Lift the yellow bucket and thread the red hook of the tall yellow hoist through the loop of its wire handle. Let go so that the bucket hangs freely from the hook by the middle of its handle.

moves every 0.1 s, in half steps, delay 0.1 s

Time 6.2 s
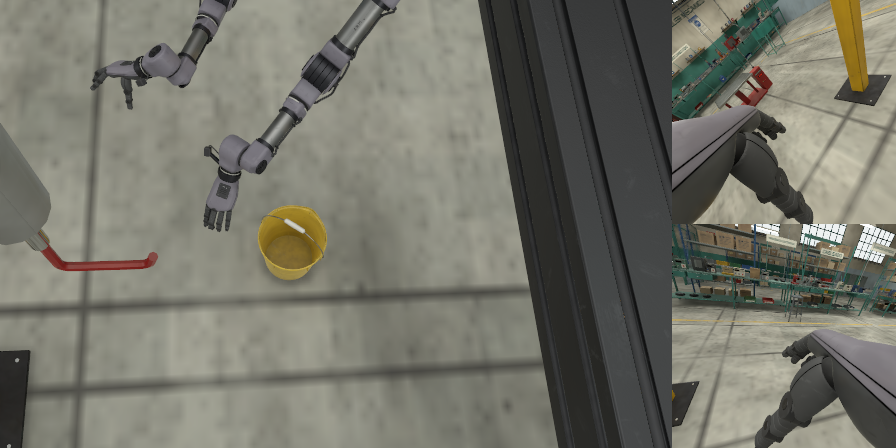C568 R389949516468587463412486545096t515488623i526605624m505606625r484606622l460602603e465919594 L470966436500600500535500594096t515512623i526395624m505394625r484394622l460398603e539894511

R500540500e500542500 L500542500e500542500
R500540500e500540500 L500540500e499542502
R500542500e500542500 L499540502e500542500
R500538500e500540500 L500538500e499542502
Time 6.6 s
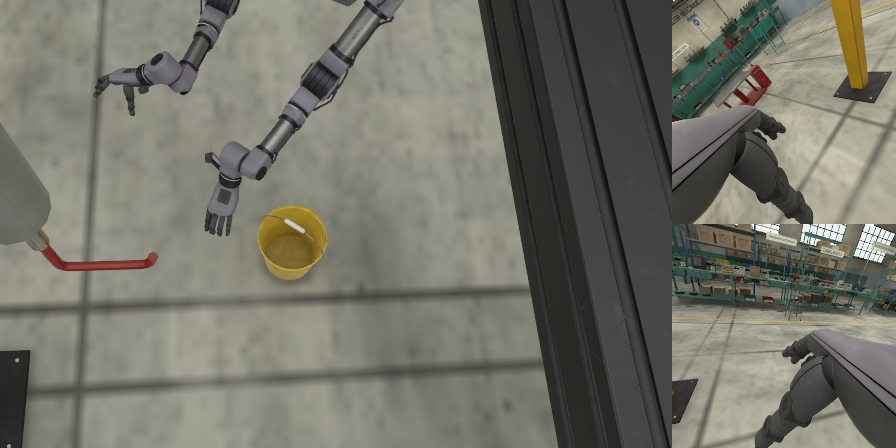C568 R389958516468587463412486545096t515488623i526605624m505606625r484606622l460602603e465929594 L470975436500600500535500594096t515512623i526395624m505394625r484394622l460398603e539903511

R500538500e500540500 L500540500e500540500
R500538500e500540500 L500540500e500538500
R500542500e500540500 L500540500e498538499
R500542500e500540500 L500540500e500540500
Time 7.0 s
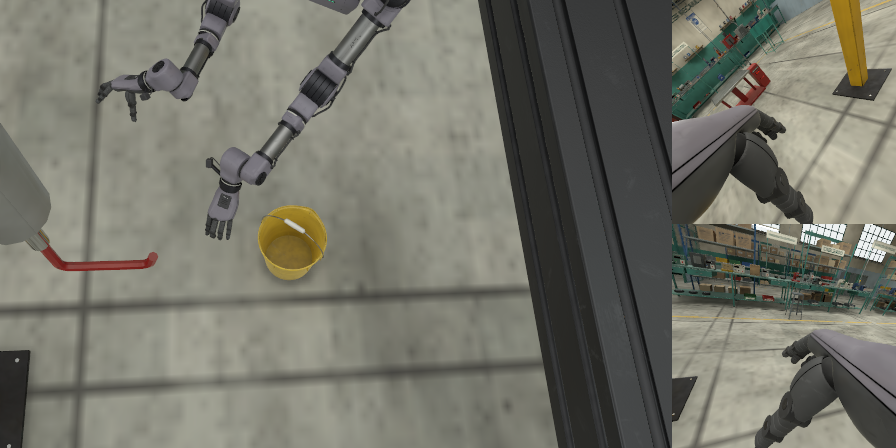C568 R389968515468587463412486545096t515488623i526605624m505606625r484606622l460602603e465937594 L470985436500600500535500594096t515512623i526395624m505394625r484394622l460398603e539912511

R500538500e500540500 L500538500e500540500
R500538500e500540500 L500540500e500540500
R500538500e500540500 L500538500e500538500
R500538500e500540500 L500538500e500540500
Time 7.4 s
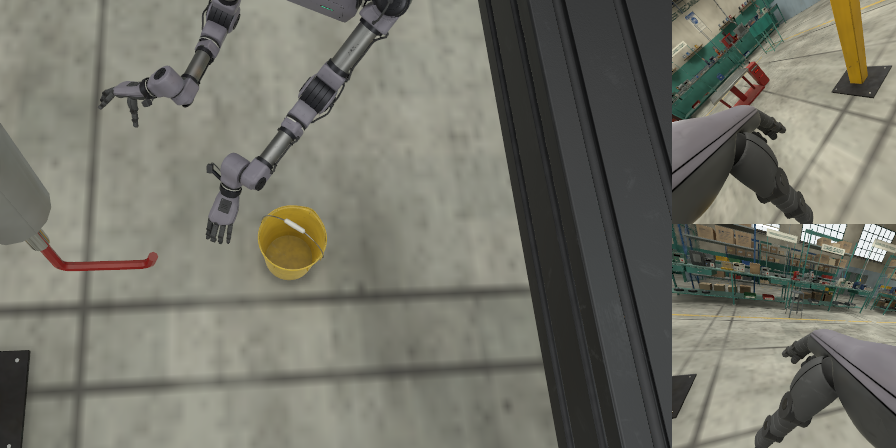C568 R389975515468587463412486545096t515488623i526605624m505606625r484606622l460602603e465946594 L470993436500600500535500594096t515512623i526395624m505394625r484394622l460398603e539921511

R500540500e500540500 L500538500e500542500
R500538500e500540500 L500538500e500540500
R500542500e500540500 L500542500e500538497
R500540500e500540500 L500542500e500538497
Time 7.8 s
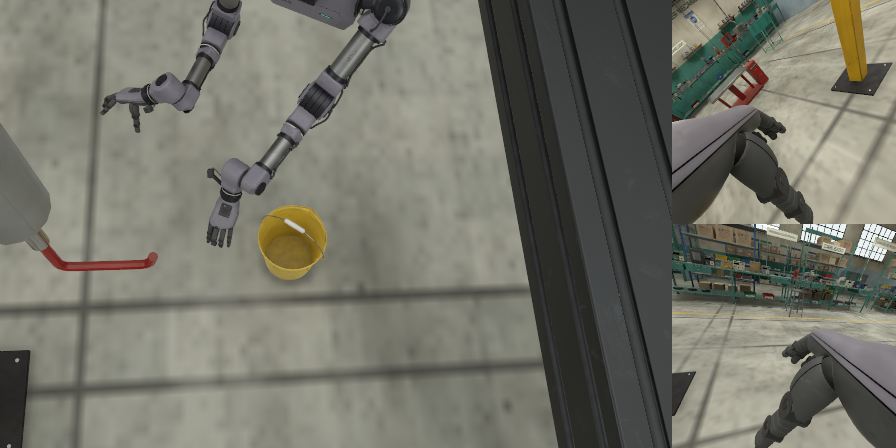C568 R389984515468587463412486545096t515488623i526605624m505606625r484606622l460602603e465955594 L470999436500600500535500594096t515512623i526395624m505394625r484394622l460398603e539929511

R500540500e500540500 L500540500e500540500
R500538500e500540500 L500538500e499542502
R500540500e500542500 L500540500e500542500
R500540500e500540500 L500540500e500540500
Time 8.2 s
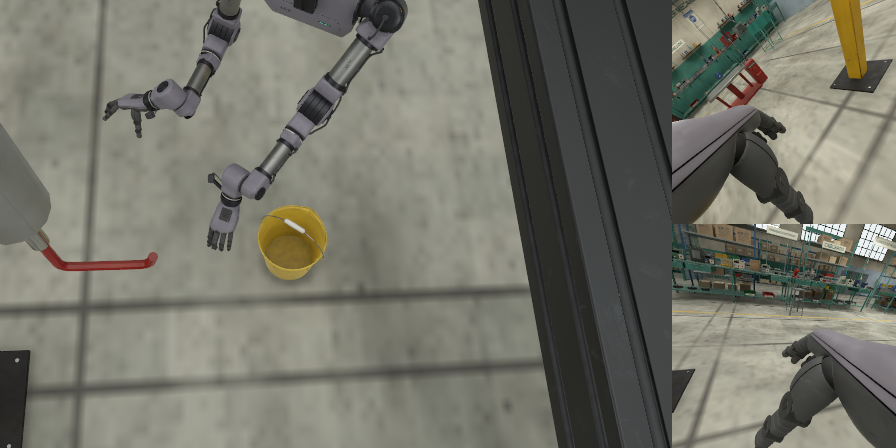C568 R389994516468587463412486545096t515488623i526605624m505606625r484606622l460602603e465964594 L470999436500600500535500594096t515512623i526395624m505394625r484394622l460398603e539938511

R500538500e500540500 L500538500e500540500
R500540500e500542500 L500540500e500542500
R500542500e500540500 L500542500e500540500
R500540500e500540500 L500540500e500540500
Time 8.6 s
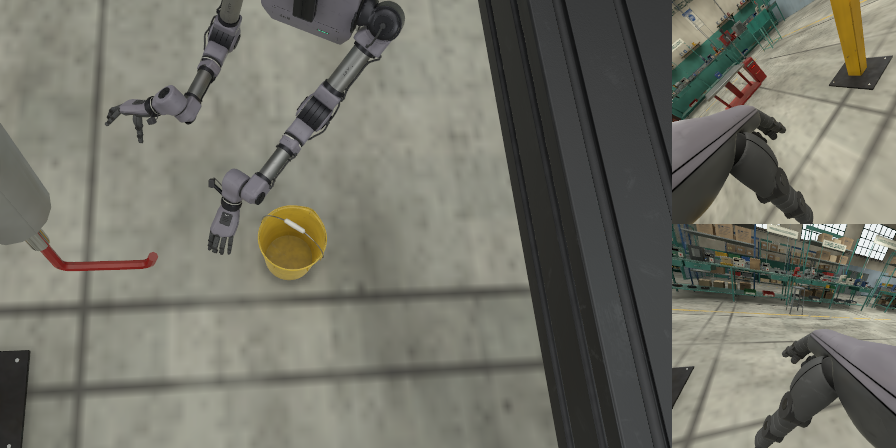C568 R389999515468587463412486545096t515488623i526605624m505606625r484606622l460602603e465972594 L470999436500600500535500594096t515512623i526395624m505394625r484394622l460398603e539947511

R500540500e500540500 L500540500e500540500
R500540500e500540500 L500540500e500540500
R500538500e500540500 L500538500e500540500
R500536500e500540500 L500536500e500540500
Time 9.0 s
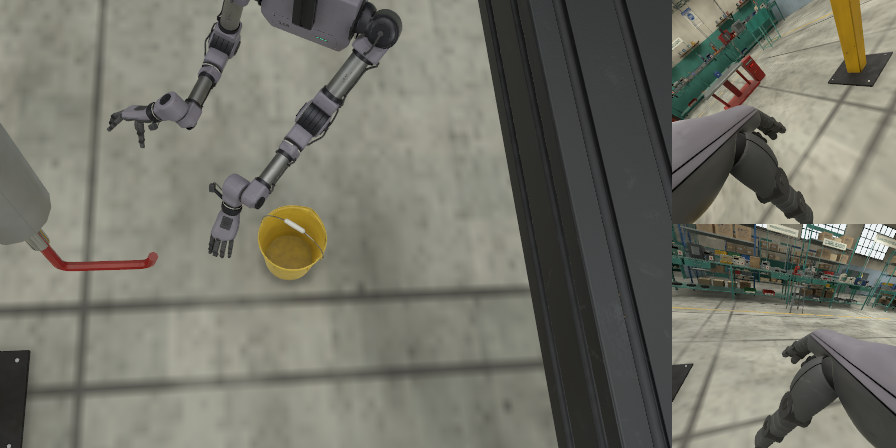C568 R389999516468587463412486545096t515488623i526605624m505606625r484606622l460602603e465981594 L470999436500600500535500594096t515512623i526395624m505394625r484394622l460398603e539956511

R500540500e500540500 L500540500e500540500
R500538500e500540500 L500538500e500540500
R500534500e499540502 L500534500e500544503
R500526500e497538500 L500526500e499544507
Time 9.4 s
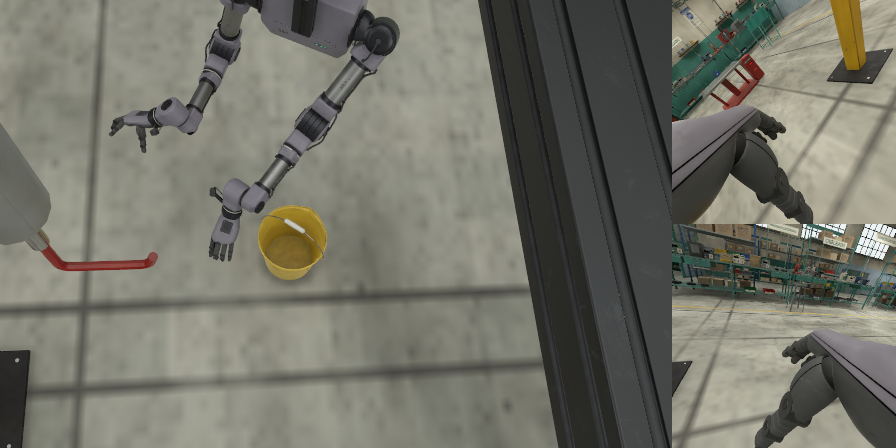C568 R389999515468587463412486545096t515488623i526605624m505606625r484606622l460602603e465990594 L470999436500600500535500594096t515512623i526395624m505394625r484394622l460398603e539965511

R500520500e499528502 L500520500e499532504
R500510500e500514500 L500512500e500514500
hold
hold
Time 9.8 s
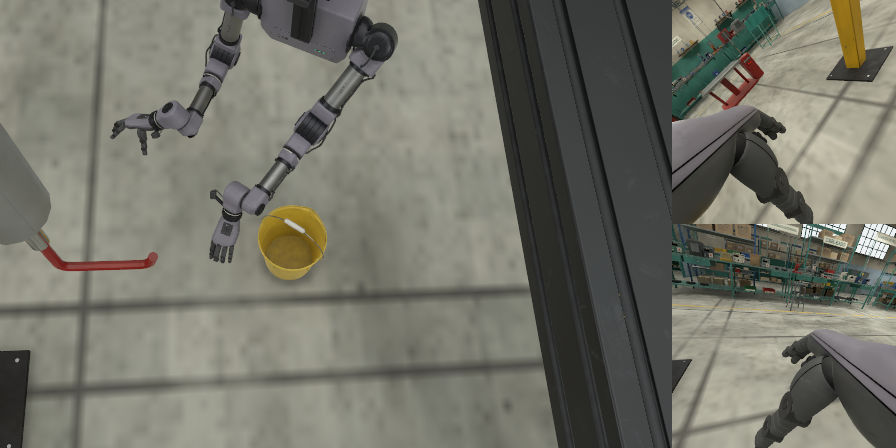C568 R389999516468587463412486545096t515488623i526605624m505606625r484606622l460602603e465994594 L470999436500600500535500594096t515512623i526395624m505394625r484394622l460398603e539969512

R500502500
hold
hold
L514516486499498502500t500499501i500501501m500502500r500502500l500501501
L531532471496496502500t500495501i500505501m500505500r500505500l501504502
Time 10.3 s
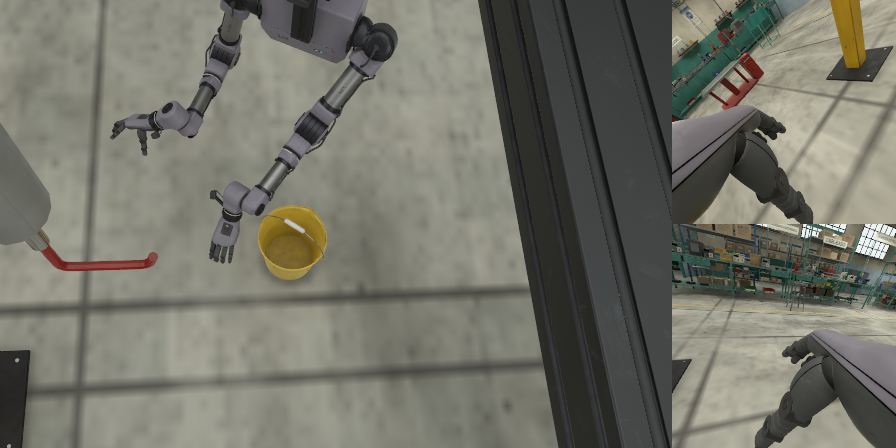C568 R389999516468587463412486545096t515488623i526605624m505606625r484606622l460602603e465994594 L471999435500600500534501594096t515512623i526395625m505394625r484394622l460398603e540969511

L554546458490494503500t500492501i499508501m500508500r501508500l501506503
L569560455486492504500t500490501i499508500m500510500r501510500l501507503
L581570462481490505500t500490500i500505498m500511500r501510500l501506503
L585572471476490504500t500490500i500503498m500511500r501510500l501506502
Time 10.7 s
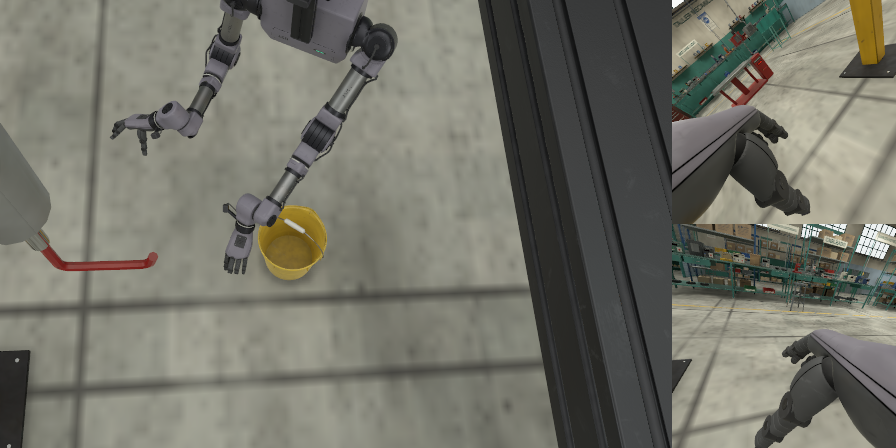C568 R389999515468587463412486545096t515488623i526605624m505606625r484606622l460602603e465994594 L488999425497599487527513595075t515498625i525408626m505408625r485408622l462407607e547969505

L585570486476492504500t500495500i500504499m500505500r500505500l502507502
L581560495473494504500t500495500i500505500m500505500r500505500l501507501
L575552509476496504500t500496500i500505500r500504500l501504501
L568542514479498504500t500498500i500501500m500501500
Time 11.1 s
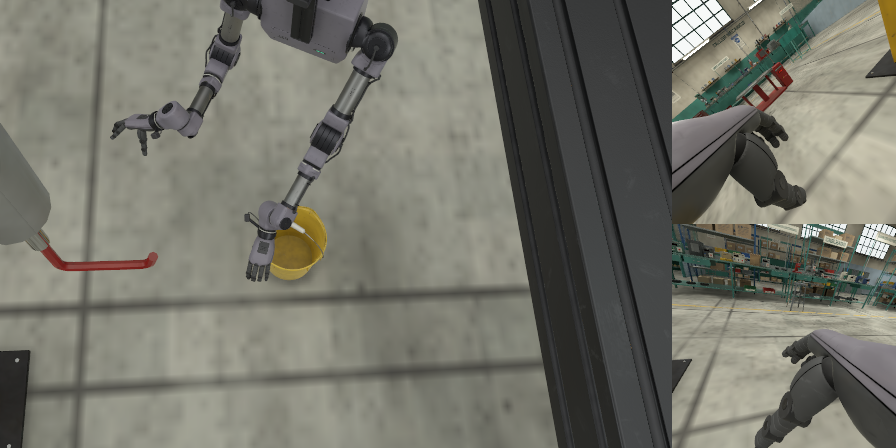C568 R389999516468587463412486545096t515488623i526605624m505606625r484606622l460602603e465994594 L505999424495595470523530592063t515492624i524413625m505414625r486414622l464415609e554976509

L569538519479498504500t500490500i500506500m500503500
L571532523479500504500t499500500i500501500m500501500
L570524531480500502500t500493500i500505500m500503500
L573516537480500502500t500504500i500499500m500499500
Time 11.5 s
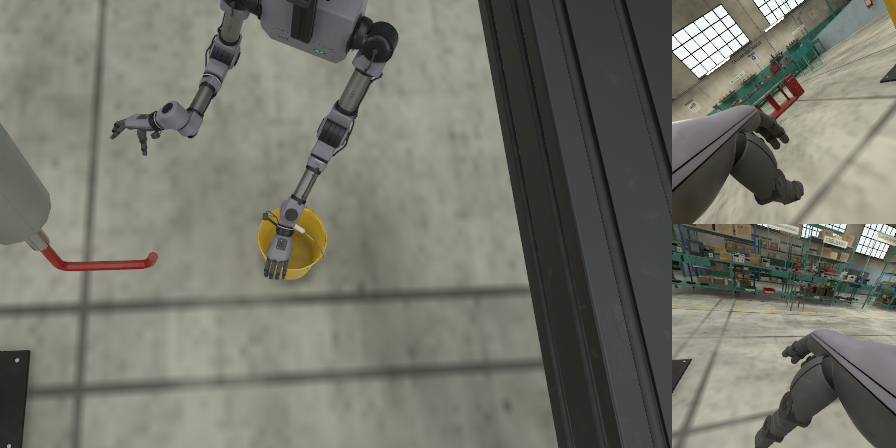C568 R389999515468587463412486545096t515488623i526605624m505606625r484606622l460602603e465994594 L520999429492590456523544587055t515487625i524417625m505416625r486415622l464415610e560985521

L572508542482502503500m500499500
L571502546485502503500m500499500
L566494552485502503500
L563488558485504503500
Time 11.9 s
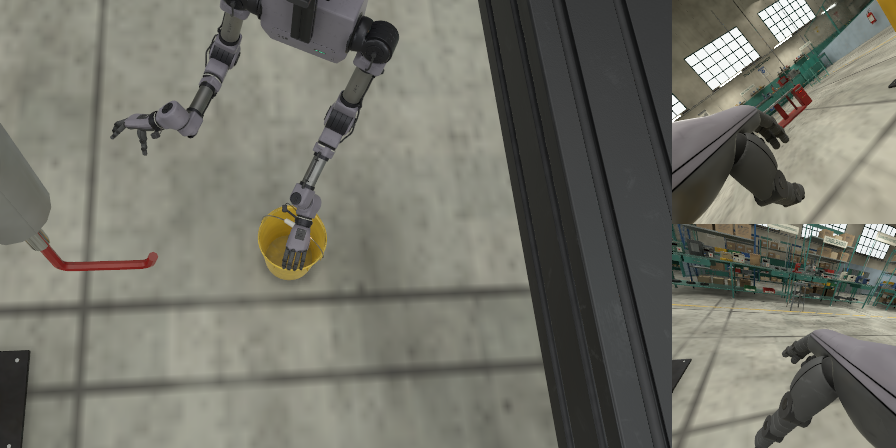C568 R389999515468587463412486545096t515488623i526605624m505606625r484606622l460602603e465994594 L535999439488584447524554581061t515491625i524415625m505415625r486415622l464415610e566992539

L558484572485506503500
L555480582482506503500
L546474593479510507500
L536468606480516509500
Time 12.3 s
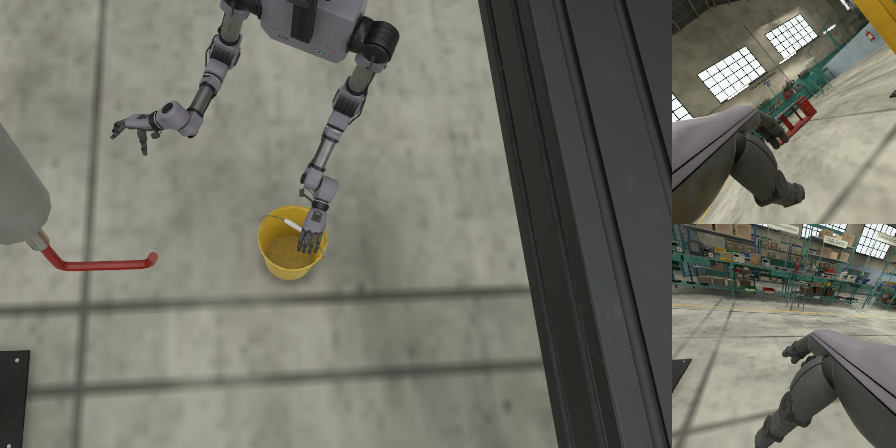C568 R389999515468587463412486545096t515488623i526605624m505606625r484606622l460602603e465994594 L546999458481577439527564572061t515491625i524415625m505415625r486415622l464415610e575994560

L527466611481518511500
L518464609483520512500
L511464601483520512500
L508470583486516512500
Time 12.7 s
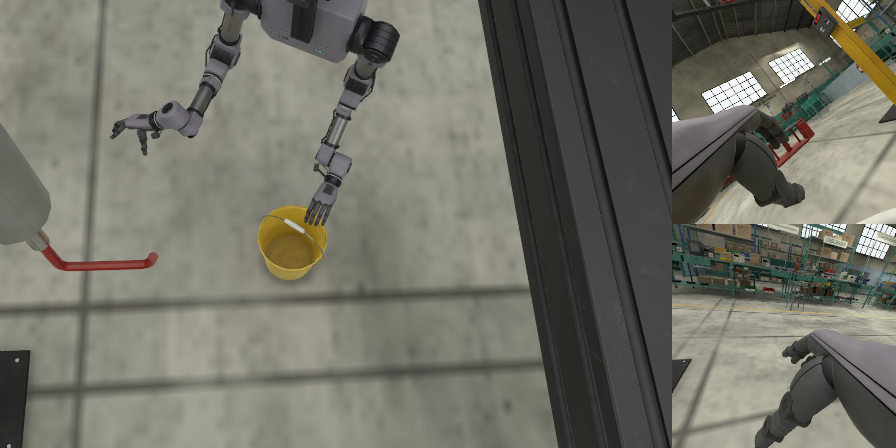C568 R389999516468587463412486545096t515488623i526605624m505606625r484606622l460602603e465994594 L549999478469569435531573561061t515491625i524415625m505415625r486415622l464415610e583991579

L506476566488514508500
L503480548492510507500
L500488528495506503500
L498494512
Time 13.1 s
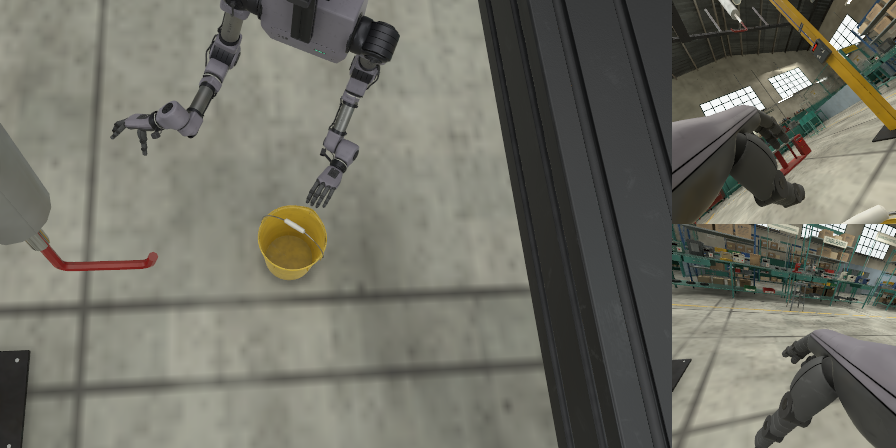C568 R389999516468587463412486545096t515488623i526605624m505606625r484606622l460602603e465994594 L549999490461563433533577554061t515491625i524415625m505415625r486415622l464415610e587989587

hold
L501500498
hold
hold
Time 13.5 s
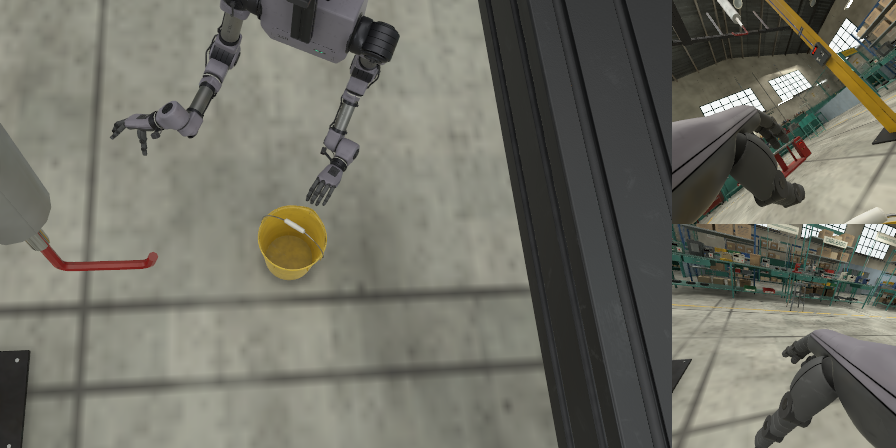C568 R389999516468587463412486545096t515488623i526605624m505606625r484606622l460602603e465994594 L549999490461563433533578554061t515491625i524415625m505415625r486415622l464415610e587988587

R500502500
R500510500e500508500 L500508500e500510500
R500522500e500524500 L500522500e500524500
R500538500e500538500 L500538500e498538499
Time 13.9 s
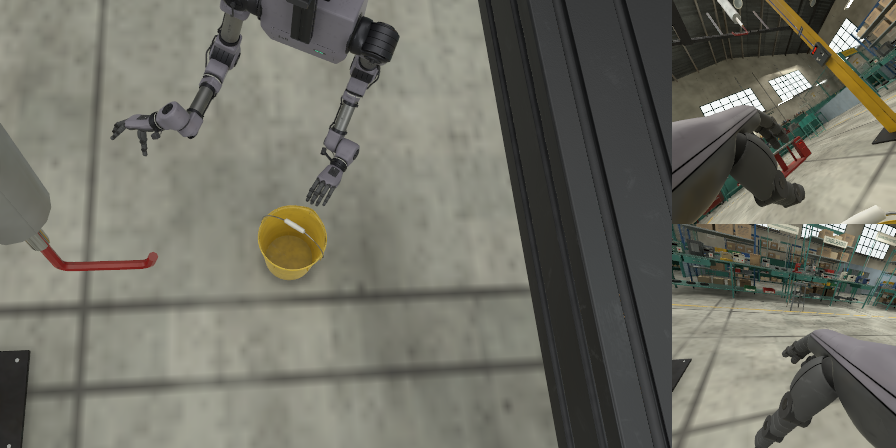C568 R389999515468587463412486545096t515488623i526605624m505606625r484606622l460602603e465996594 L549999490461563433533578554061t515491625i524415625m505415625r486415622l464415610e587991587

R500548500e500542500 L500548500e499544494
R500552500e502542501 L500552500e499546492
R500548500e502542501 L500548500e499544494
R500540500e500542500 L500540500e500542500
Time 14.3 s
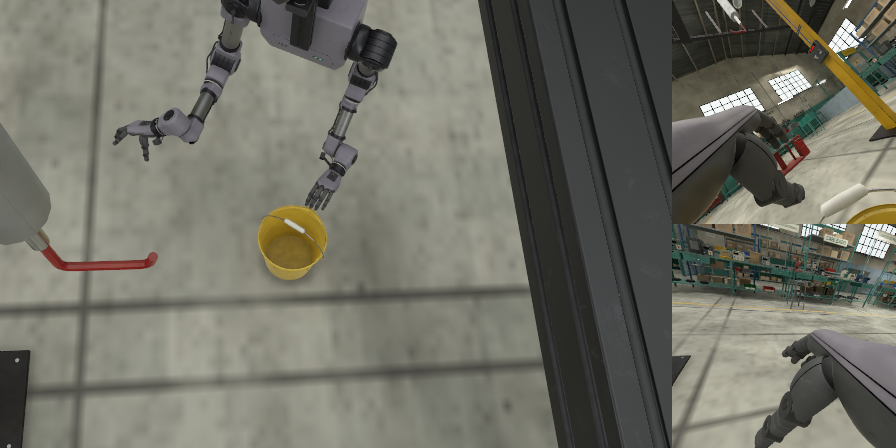C568 R389999515468587463412486545096t515488623i526605624m505606625r484606622l460602603e465999594 L549999490460563433533578554061t515491625i524415625m505415625r486415622l464415610e586999585

R500538500e500542500 L500540500e500542500
R500540500e500540500 L500540500e500540500
R500540500e500540500 L500540500e500540500
R500536500e499542502 L500536500e500540503
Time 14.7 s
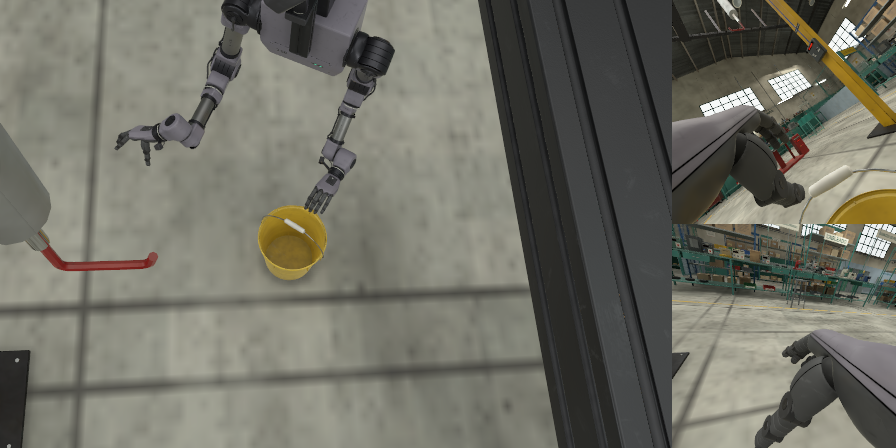C568 R389999515468587463412486545096t515488623i526605624m505606625r484606622l460602603e465999594 L549999490461563433533578554061t515491625i524415625m505415625r486415622l464415610e587999585

R500524500e497538500 L500524500e503534510
hold
hold
hold
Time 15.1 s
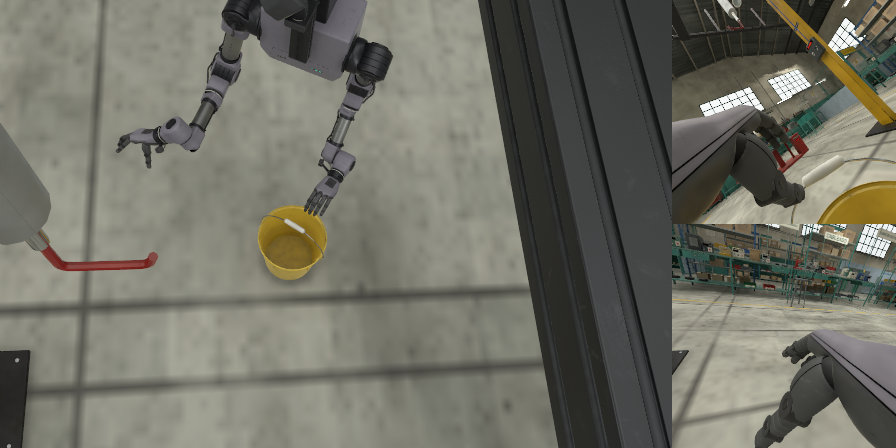C568 R389999516468587463412486545096t515488623i526605624m505606625r484606622l460602603e465999594 L549999490460563433533578554061t515491625i524415625m505415625r486415622l464415610e587999587

hold
hold
L491512483500502500500t500498500i500502500m500502500r500502500l500502500
L482526462t500495500i500505500m500505500r500505500l501504500
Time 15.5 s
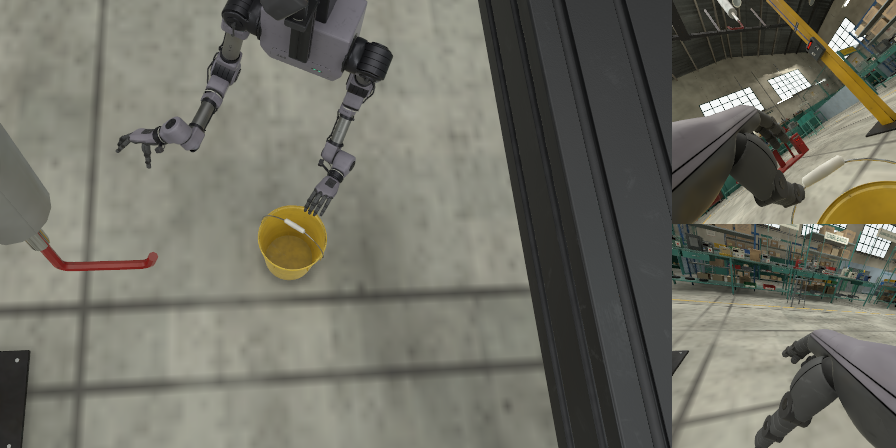C568 R389999516468587463412486545096t515488623i526605624m505606625r484606622l460602603e465999594 L549999489460563433533578554060t515491625i524416625m505416625r486415622l464416610e586999585

L472538442500504503500m500505500l501504500
L466544434500506503500t500496500i500505500m500505500r500505500l501504500
L468544441t500496500i500505500m500505500r500505500l501504500
L473540453t500496500i500505500m500505500r500505500
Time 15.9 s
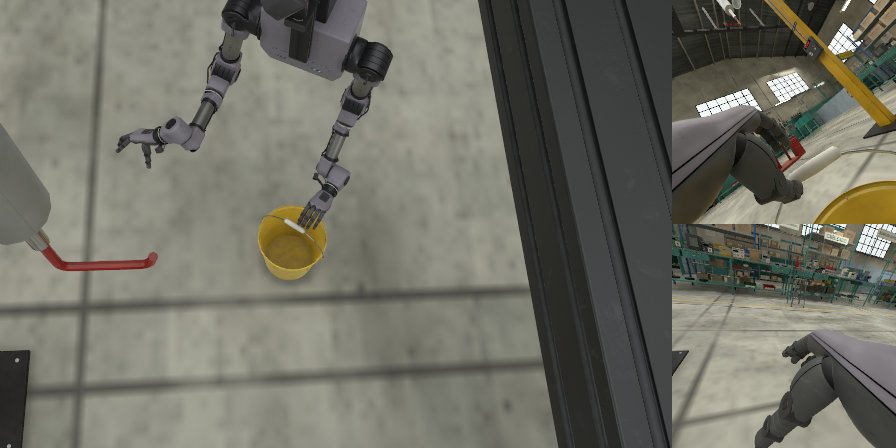C568 R389999515468587463412486545096t515488623i526605624m505606625r484606622l460602603e465999594 L542999476457562434533578552048t515485625i523422625m505422625r486422622l465421610e581999566

L478532467t500496500i500505500m500505500r500505500l501503500
L483524476t500496500i500505500m500505500r500505500l501503500
L491514485t500496500i500505500m500505500r500505500l501503500
Lt500495500i500505500m500505500r500505500l501503500
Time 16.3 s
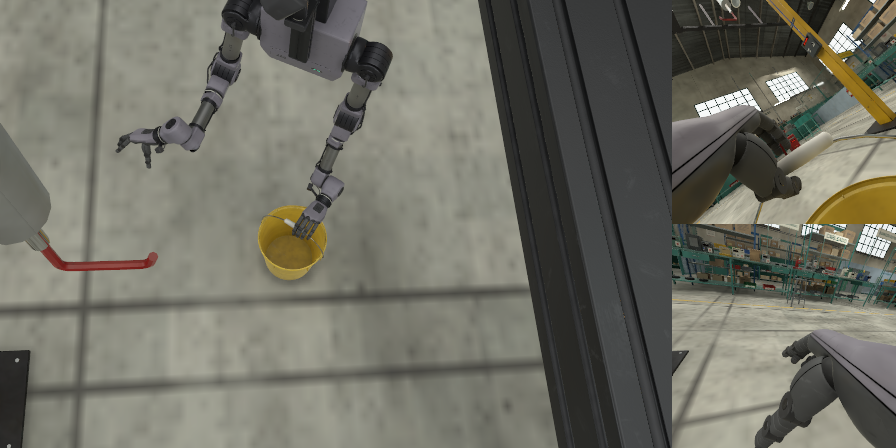C568 R389999515468587463412486545096t515488623i526605624m505606625r484606622l460602603e465999594 L538999470457562434533578553037t515481625i523429625m505429625r487428622l466425610e576999553

Lt500495500i500505500m500505500r500505500l501504500
Lt500495500i500505500m500505500r500505500l501504500
Lt500495500i500505500m500505500r500505500l501504500
Lt500495500i500505500m500505500r500505500l501505500
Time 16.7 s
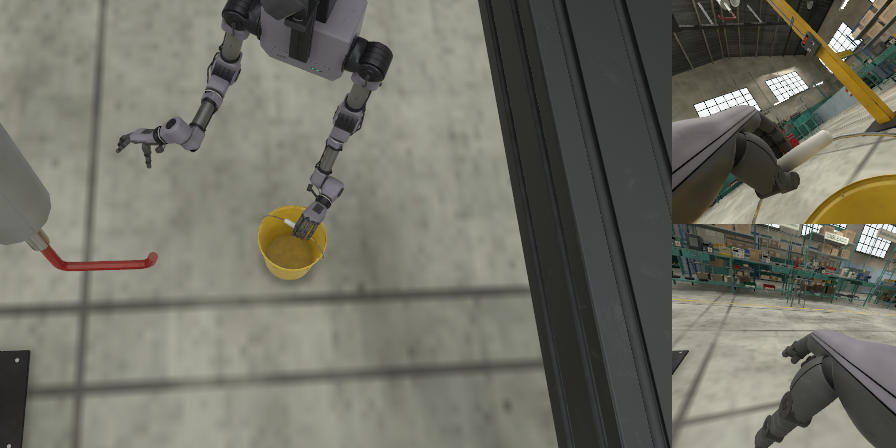C568 R389999516468587463412486545096t515488623i526605624m505606625r484606622l460602603e465999594 L538999470457563435534578553023t515474625i522436625m505436625r488436622l467431610e576999553

L500500500t500497500i500505500m500505500r500505500l501505500
Lt500500499i499505500m500505500r500505500l501506500
Li499505500m500505500r500505500l501506500
Li499506500m500505500r500505500l501506500
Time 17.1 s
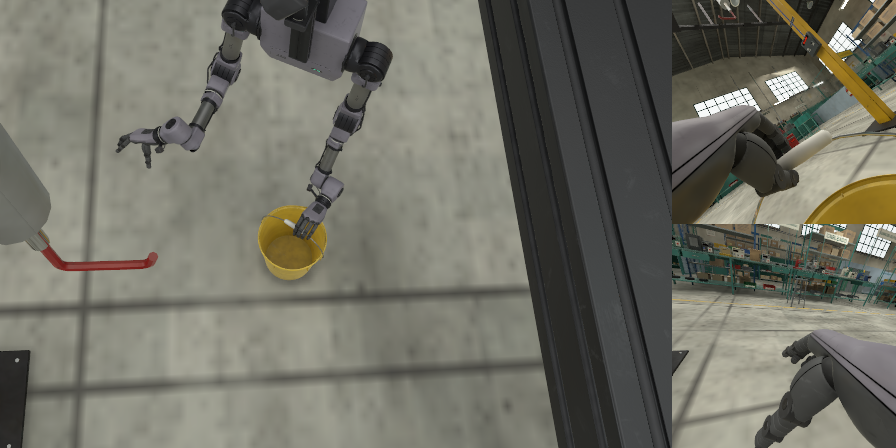C568 R389999516468587463412486545096t515488623i526605624m505606625r484606622l460602603e465999594 L538999470457563435534578553017t515474624i521441626m505442626r488441622l469437610e576999553

Li499506500m500505500r500505500l501506500
Li499506500m500506500r500506500l501507500
Lt500497500i500502499m500501499r501506500l501507500
Lt501486497i500506497m500502498l501506499
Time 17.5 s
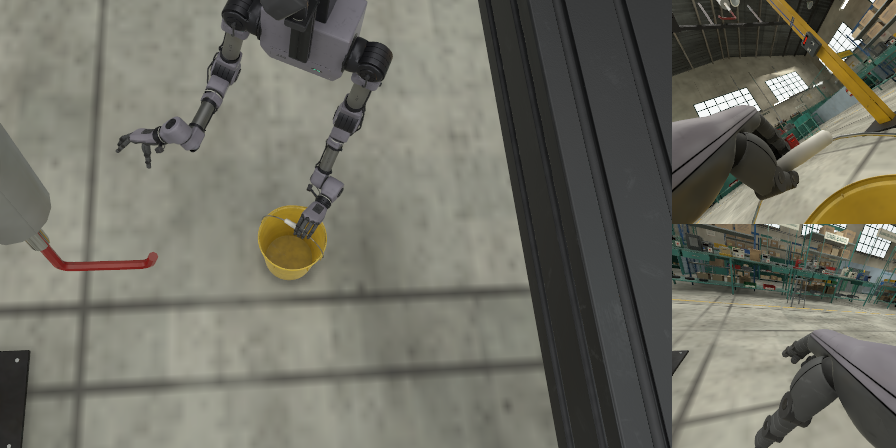C568 R389999516468587463412486545096t515488623i526605624m505606625r484606622l460602603e465999594 L538999470457563435533578553011t515474624i521448625m505447625r489449622l471447610e576999553

Lt502475492i499511494m500504497
Lt503468487i499514493m500506496
Lt503475489l500501500
R500496500 L500494497t503478491i499515493m500505499r500503500l501503500
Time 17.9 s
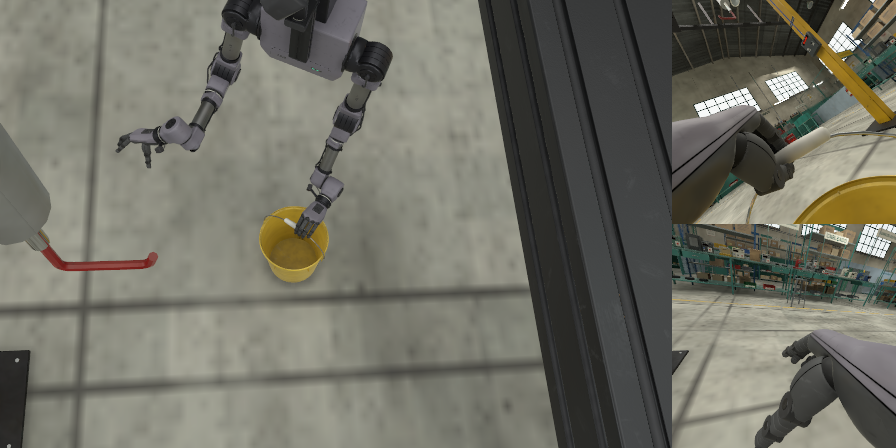C568 R389999516468587463412486545096t515488623i526605624m505606625r484606622l460602603e465999594 L538999470457563435533578553000t515462621i521451623m505452621r489450622l471449609e576999553

R500490500e500490500 L500488500i499516493e502490504
R500482500e500480500 L500480500i499517492m500505499e500480500
R500474500e500470500 L500474500t505477490i499518492m500505498e500470497
R500468497e500466500 L501464498t505476490e502466504
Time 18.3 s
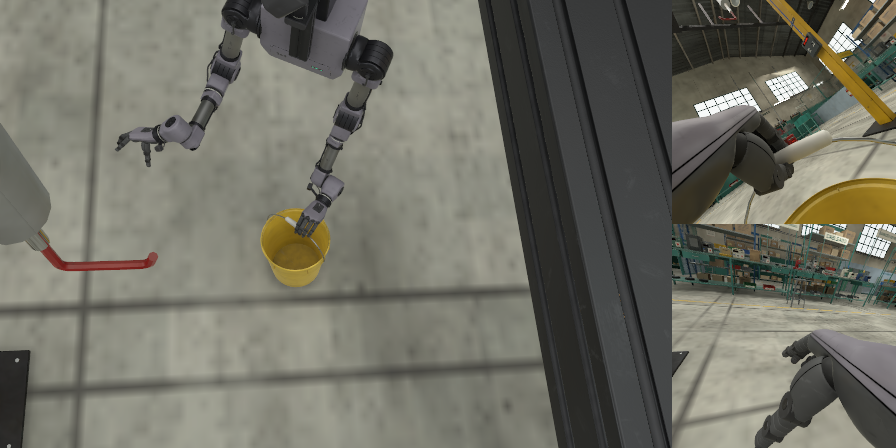C568 R389999516468587463412486545096t515488623i526605624m505606625r484606622l460602603e465999594 L538999470457563435533578553000t514463622i520452624m505455622r489453622l472452609e576999553

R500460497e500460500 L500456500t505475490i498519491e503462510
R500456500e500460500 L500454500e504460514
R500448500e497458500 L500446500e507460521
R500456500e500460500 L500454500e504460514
